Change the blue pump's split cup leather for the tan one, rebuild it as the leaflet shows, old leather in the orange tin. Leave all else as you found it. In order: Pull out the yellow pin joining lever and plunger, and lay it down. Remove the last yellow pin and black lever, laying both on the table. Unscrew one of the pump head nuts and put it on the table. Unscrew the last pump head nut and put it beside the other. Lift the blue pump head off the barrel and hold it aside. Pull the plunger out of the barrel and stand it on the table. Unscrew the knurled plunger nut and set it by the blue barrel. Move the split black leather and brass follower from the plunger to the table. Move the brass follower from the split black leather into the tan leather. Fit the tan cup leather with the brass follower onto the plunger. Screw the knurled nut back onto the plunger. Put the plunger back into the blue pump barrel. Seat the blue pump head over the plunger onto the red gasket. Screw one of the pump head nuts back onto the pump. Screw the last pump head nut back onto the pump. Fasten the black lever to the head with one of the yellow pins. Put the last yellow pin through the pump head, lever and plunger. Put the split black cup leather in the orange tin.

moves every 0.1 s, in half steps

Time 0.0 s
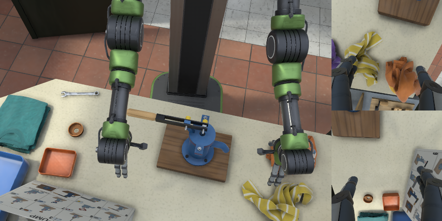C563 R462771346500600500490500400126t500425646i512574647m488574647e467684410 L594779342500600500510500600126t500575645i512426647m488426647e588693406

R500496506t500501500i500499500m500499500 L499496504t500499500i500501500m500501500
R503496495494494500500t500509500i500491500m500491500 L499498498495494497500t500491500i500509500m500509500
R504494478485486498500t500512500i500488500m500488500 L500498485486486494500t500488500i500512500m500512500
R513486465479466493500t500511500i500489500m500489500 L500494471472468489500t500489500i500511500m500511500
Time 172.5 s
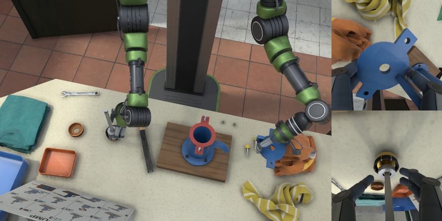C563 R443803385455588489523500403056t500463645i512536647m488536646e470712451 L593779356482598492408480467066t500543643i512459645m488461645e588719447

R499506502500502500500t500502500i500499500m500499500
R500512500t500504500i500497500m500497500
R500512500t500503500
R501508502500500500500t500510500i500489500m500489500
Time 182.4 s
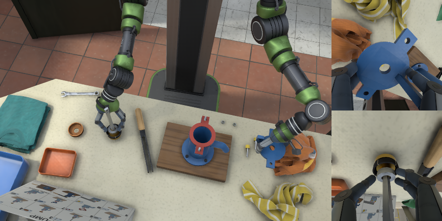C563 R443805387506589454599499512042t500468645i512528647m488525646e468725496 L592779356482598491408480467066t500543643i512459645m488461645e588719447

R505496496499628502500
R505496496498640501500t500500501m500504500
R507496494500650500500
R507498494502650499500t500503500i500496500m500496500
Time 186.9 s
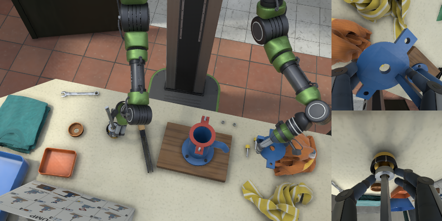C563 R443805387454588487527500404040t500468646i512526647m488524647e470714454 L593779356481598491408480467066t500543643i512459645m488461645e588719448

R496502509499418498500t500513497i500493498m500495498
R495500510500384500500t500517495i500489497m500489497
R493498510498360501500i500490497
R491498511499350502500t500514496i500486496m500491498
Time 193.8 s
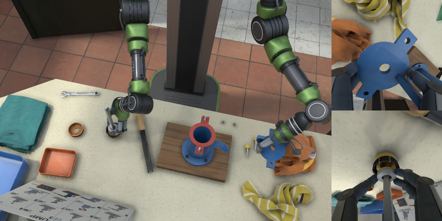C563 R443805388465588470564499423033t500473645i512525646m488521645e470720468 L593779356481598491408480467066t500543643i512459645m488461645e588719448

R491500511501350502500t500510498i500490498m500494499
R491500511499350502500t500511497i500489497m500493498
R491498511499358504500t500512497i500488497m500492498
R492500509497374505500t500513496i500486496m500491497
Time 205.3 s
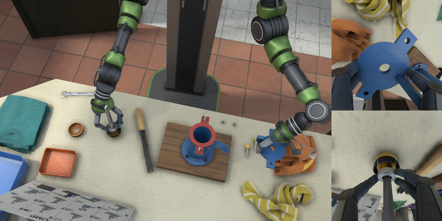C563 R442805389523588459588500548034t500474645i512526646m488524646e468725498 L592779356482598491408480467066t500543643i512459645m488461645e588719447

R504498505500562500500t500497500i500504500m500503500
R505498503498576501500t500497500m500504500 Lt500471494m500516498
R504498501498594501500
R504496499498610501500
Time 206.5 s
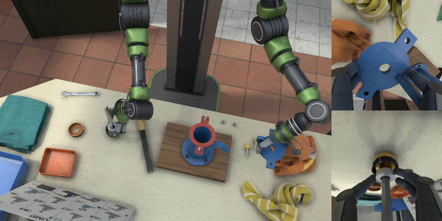C563 R443805388455588483533499406039t500469646i512525647m488525647e470716458 L592779356482598491408480467066t500543643i512459645m488462645e588719447

R499498504501502498500t500511498i500495499m500495499
R497500505501462498500t500516496i500492497m500492497
R498502507499418498500t500518495i500490497m500490497
R496502509500384500500t500515495i500489496
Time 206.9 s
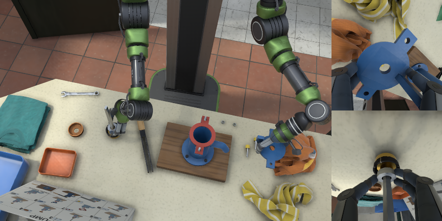C563 R443805388458588480543500410032t500474645i512524646m488522646e470718462 L592779356481598491408480467066t500543643i512459645m488462645e588719448

R493502512500360500500t500515495i500486496m500490497
R491500513501350502500t500515496
R491500513501350502500
R491500511499358504500
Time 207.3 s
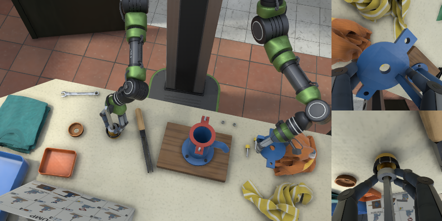C563 R443805388484589456593498463032t500474644i512524646m488522646e468724487 L593779356481598491408480467066t500543643i512459645m488462645e588719447

R493500510499374504500
R493500510497390503500
R494500508497408503500
R492500507497424503500
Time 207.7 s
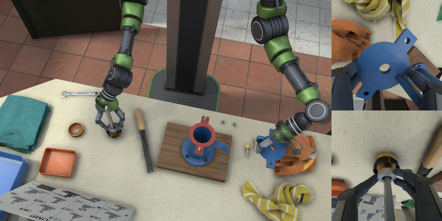C563 R443805388513589456597498525032t500474645i512524646m488522646e468725498 L592779356481598491408480467066t500543643i512459645m488462645e588719447

R493500504497442503500
R493500504497460503500t500511497i500490497m500493498
R495498504498480501500t500504499i500496499m500497499
R495496506498498501500t500499500i500501500m500501500
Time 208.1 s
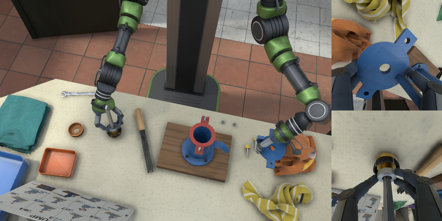C563 R443805389523588459587500550032t500474645i512524646m488522646e468725498 L593779356481598491408480467066t500543643i512459645m488462645e588719447

R497496505500522500500t500498500i500502500m500502500
R499498504500542500500t500497500i500503500m500503500
R503498503500560500500t500496500i500503500m500503500
R505498503498576501500i500503500m500503500
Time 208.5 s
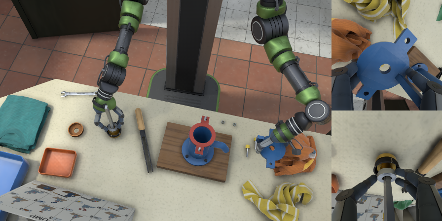C563 R442805389517589457594499534039t500470645i512527646m488526646e468725499 L592779356482598491408480467066t500543643i512459645m488462645e588719447

R504498501498594501500
R504498499498610501500i500502500m500503500
R503496497498628501500i500502500m500503500
R505496496498642501500
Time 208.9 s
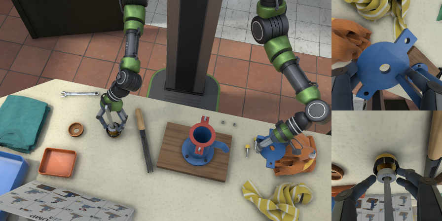C563 R443805389492588454598499481044t500469645i512530646m488529646e468725492 L592779356482598491408480467066t500543643i512459645m488462645e588719447

R507496496501650502500m500502501
R507498496502650501500t500503501i500496500m500497501
R505496496504634501500t500504500i500495500
R504494499504610499500t500504500m500495500
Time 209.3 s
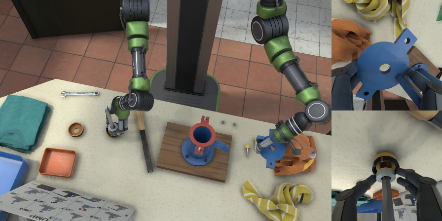C563 R443805388461588472556499417040t500471645i512528646m488528647e470720468 L592779356482598491408480467066t500543643i512459645m488462645e588719447

R502494501504576499500t500502500i500495500m500495500
Rt500501500i500500501m500499500
R501498504501502498500t500505499i500498499m500497499
R500500506501462498500t500511497i500494498m500494498
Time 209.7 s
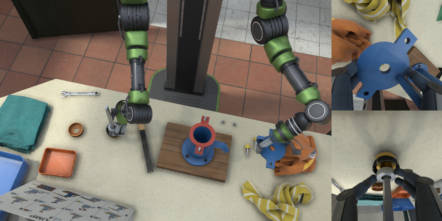C563 R443805388454588487528500404037t500471646i512526647m488525647e470715455 L592779356482598491408480467066t500543643i512459645m488462645e588719448

R498502507499418498500t500510497m500495498
R494502508499384498500t500507498i500495499m500497499
R493502510500360500500t500508498i500494498m500496499
R491500513501350502500t500509498i500492498m500495499
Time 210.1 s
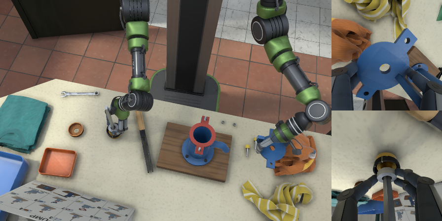C563 R443805388468589466571499430033t500474644i512525646m488522645e469722474 L593779356481598491408480467066t500543643i512459645m488462645e588719447

R491500513499352502500t500510498i500491498m500494499
R491498513499358504500t500511497i500489497m500492498
R491500511499374504500t500512496i500487496m500491497
R493500510497390503500
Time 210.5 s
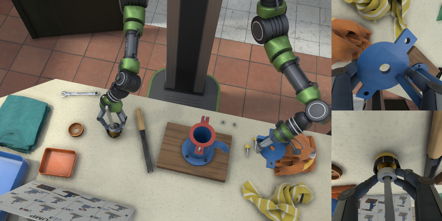C563 R443805388501589454600498499032t500475644i512525646m488522646e468725494 L593779356481598491408480467066t500543643i512459645m488462645e588719447

R492500507497408503500i500487497
R491498505497424503500i500488497
R490498503497442503500
R490498503497458503500
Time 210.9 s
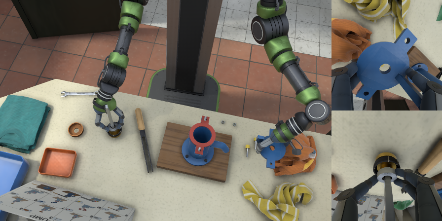C563 R443805389520589459591499542031t500475644i512525646m488522645e468725498 L593779356481598491408480467066t500543643i512459645m488462645e588719447

hold
hold
hold
R497498503498498501500
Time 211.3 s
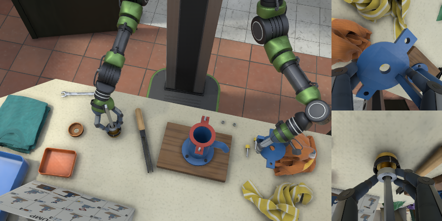C563 R442805389524589460586500551031t500475644i512525646m488522645e468725498 L593779356481598491408480467066t500543643i512459645m488462645e588719447

hold
hold
hold
R497498505500504500500t500509498i500491498m500493498
R496496509500512500500t500503499i500497499m500498499
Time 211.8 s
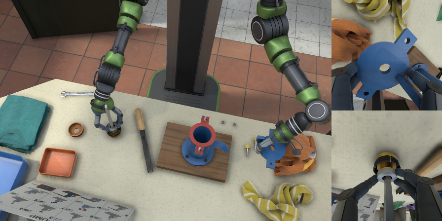C563 R442805389524588460586500551032t500475644i512525646m488522645e468725498 L593779356481598491408480467066t500543643i512459645m488462645e588719447

R499496511500526500500t500499500i500501500m500501500
R501498510500542500500t500498500i500502500m500502500
R504498507500560500500t500498500i500504500m500503500
R504498505498576501500t500498500m500503500
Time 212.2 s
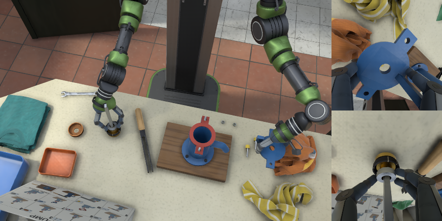C563 R442805390517589457594499535037t500471645i512527646m488524645e468725499 L592779356482598491408480467066t500543643i512459645m488462645e588719447

R505498503498594501500m500503500
R504496499498612501500t500500499
R505496496498628501500
R505496494498642501500
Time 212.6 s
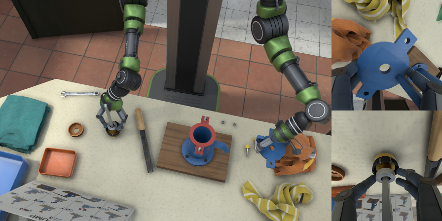C563 R442805390492588454598499480041t500470644i512529646m488526645e468725493 L592779356482598491408480467066t500543643i512459645m488462645e588719447

R507498494500650500500
R507496494502650499500t500498501i500497500m500498501
R507496496504634501500i500496500m500497501
R506494498504610501500t500498501i500496501
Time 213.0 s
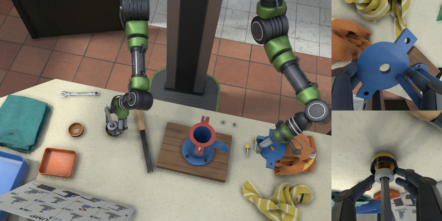C563 R443805389461588472556498417042t500467645i512527646m488525646e470720469 L592779356482598491408480467066t500543643i512459645m488462645e588719447

R502494501504576499500t500499501i500496501m500496501
Rt500502500i500500501m500499500
R499498504501502498500t500508499i500497499m500497499
R498500507501462498500t500514497i500493497m500493497
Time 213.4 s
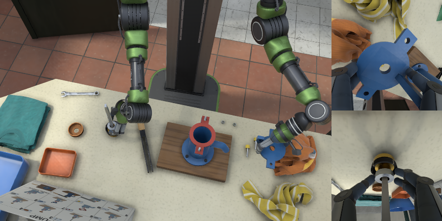C563 R443805389454588487527500404040t500467645i512525647m488522646e470715457 L593779356482598491408480467066t500543643i512459645m488462645e588719448

R498502507499418498500t500517496i500490497m500490497
R496502509500384500500t500514496m500491497
R493502510500360500500t500515496i500490498m500488497
R493500510499350502500
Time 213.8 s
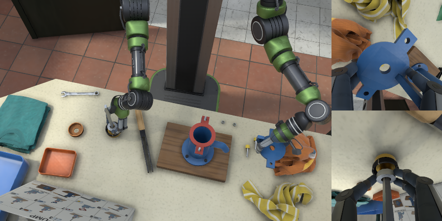C563 R443805389468589466571499430033t500471644i512522645m488521646e469722475 L593779356481598491408480467066t500543643i512459645m488462645e588719447

R490500509499352502500
R490500507499358504500i500490497
R492500507499374504500
R493500506497390503500
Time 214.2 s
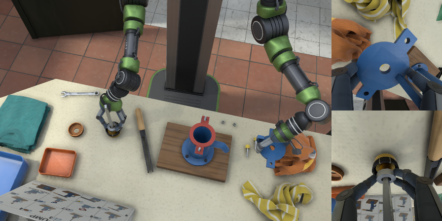C563 R442805389501589454600499499033t500472644i512522646m488521646e468725495 L593779356481598491408480467066t500543643i512459645m488462645e588719447

R493500504497408503500
R492500502496424501500
R492500502496442501500
R494500502496458501500
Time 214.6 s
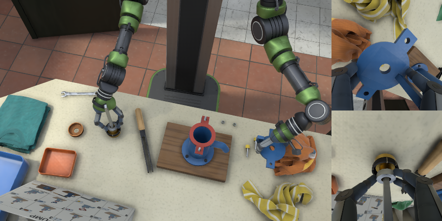C563 R442805390521589459591499542033t500471644i512522646m488521646e468725499 L592779356481598491408480467066t500543643i512459645m488462645e588719447

hold
hold
R496500501498496501500
hold
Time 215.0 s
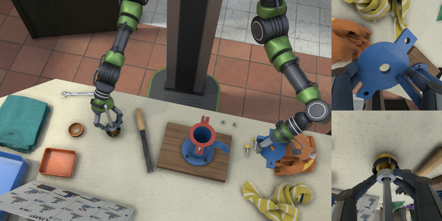C563 R442805390524588460586500552033t500472644i512522646m488521646e468725498 L593779356481598491408480467066t500543643i512459645m488462645e588719447

R499500502
Rm500487496
Rt500510498i500492498m500490497
R499498502500504500500t500504499i500497499m500497499
R499496502500510500500t500499500i500501500m500501500
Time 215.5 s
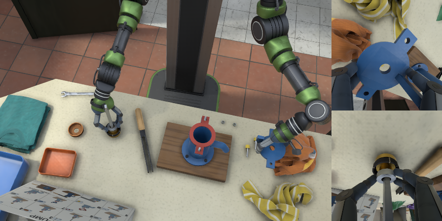C563 R442805390524588460586500551034t500471644i512523646m488522646e468725499 L592779356481598491408480467066t500543643i512459645m488462645e588719447

R501496504500526500500t500498500i500502500m500502500
R501496504500544500500t500497500i500503500m500503500
R503498503500562500500i500503500m500503500
R504498501500576500500t500498500
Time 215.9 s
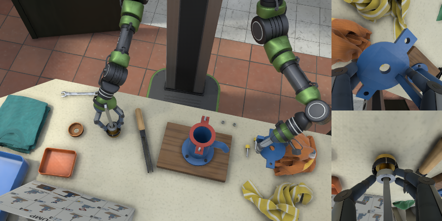C563 R442805390514589456595499530040t500468645i512526646m488525646e468725499 L592779356482598491408480467066t500543643i512459645m488462645e588719447

R504498501498594501500t500499500i500504500m500506500
R504496499498610501500t500501500i500504500
R503496497498628501500t500501501i500504501
R505496496498642501500
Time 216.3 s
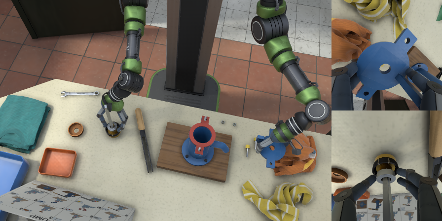C563 R443805389488588455596499471045t500468645i512530646m488530646e468725493 L592779356482598491408480467066t500543643i512459645m488462645e588719447

R507496496501650502500
R507496496502650501500t500503500i500496500m500496500
R505496496504634501500t500505500i500495500
R504494499504610499500t500505500i500495500m500495500
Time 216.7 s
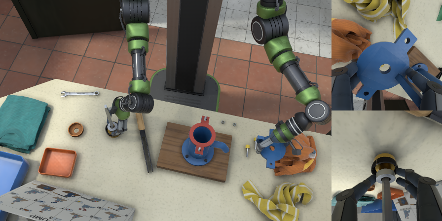C563 R443805389458588476549499413040t500471646i512528647m488527646e470720468 L593779356482598491408480467066t500543643i512459645m488462645e588719447

R502494501504576499500t500499500i500498500m500496500
R501496502t500499500i500500499m500496500
R499500504501502498500t500503499i500498499m500499500
R498502507501462498500t500509498i500494499m500497499
